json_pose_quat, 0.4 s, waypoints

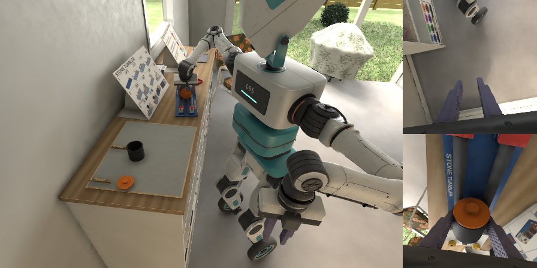R 191 -532 80, -22 -54 -82, 93 -37 0, 69. L 340 429 178, 0 0 -100, -82 58 0, 32. Base. Camera 640 590 750, -34 -69 -64, -90 43 2
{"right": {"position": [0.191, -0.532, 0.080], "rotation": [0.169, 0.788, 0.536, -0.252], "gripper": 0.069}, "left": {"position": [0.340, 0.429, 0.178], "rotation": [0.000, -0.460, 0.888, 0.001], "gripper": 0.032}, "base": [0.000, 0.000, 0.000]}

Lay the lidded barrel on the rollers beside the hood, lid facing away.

{"right": {"position": [0.191, -0.532, 0.077], "rotation": [0.171, 0.789, 0.535, -0.248], "gripper": 0.083}, "left": {"position": [0.340, 0.430, 0.178], "rotation": [0.002, -0.461, 0.888, -0.001]}}
